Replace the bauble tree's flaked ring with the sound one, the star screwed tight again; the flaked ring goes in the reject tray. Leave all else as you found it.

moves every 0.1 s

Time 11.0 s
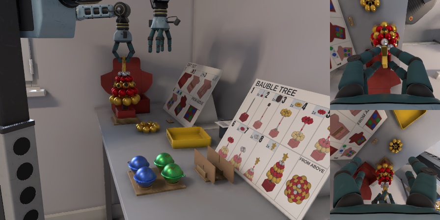C515 R496515572500600500457500410100t519442631i519558631m481558631r481442631e509459496 L453528593500600500403500475015t519516631i519485631m481485631r481515631e376475598

Lt500496500i500505500m500505500r500495500
Lt500496501i500501500m500505500r500495500
Lt500496500i500500499m500501499r500499499
Lt500495500m500500499r500500499
Lt500495498i500510496m500510496r500490496
Lt500485492i500527486m500527486r500473486
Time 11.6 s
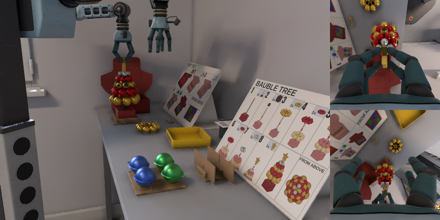C515 R496515572500600500457500410100t519442631i519558631m481558631r481442631e509459496 L453528593500600500403500475009t519510631i519486631m481487631r481512631e376475598

Lt500476485i500540474m500539473r500461474
Lt500473482i500542469m500541468r500459469
Lt500474483i500541470m500541469
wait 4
L499498499
hold
hold
L499498499500485500500
L498498499500468500500
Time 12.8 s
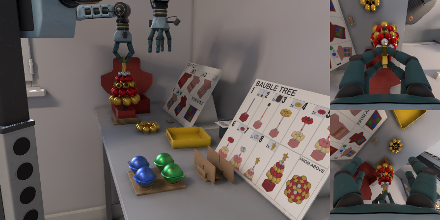C515 R496515572500600500457500410100t519442631i519558631m481558631r481442631e509459496 L453528593500600500404500472005t519509630i519488631m481490631r481511631e376475598

L498498499500449500500
L498498499500437500500
L499498499500429500500e501508497
L499498499500426500500
L498498499500425499500
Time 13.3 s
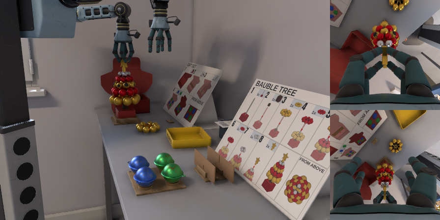C515 R496515572500600500457500410100t519442631i519558631m481558631r481442631e509459496 L453528593499600500460500408005t519509630i519488631m481490631r481511631e376477597

L498498499500425499500
L498498499500425500500
L498498499500425500500
L499498499500425500500
L499498499500425500500e502509496
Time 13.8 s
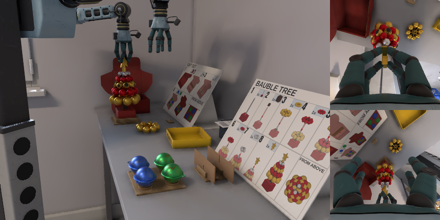C515 R496515572500600500457500410100t519442631i519558631m481558631r481442631e509459496 L453528593500600500563500422005t519509630i519488631m481490631r481511631e376480597

L498498500500425500500
L498498500500425500500
L498498499501425500500
L498498499501427500500t500480488i500532480m500533478r500467479
L498498500500434500500t500493497i500512495m500512495r500488495
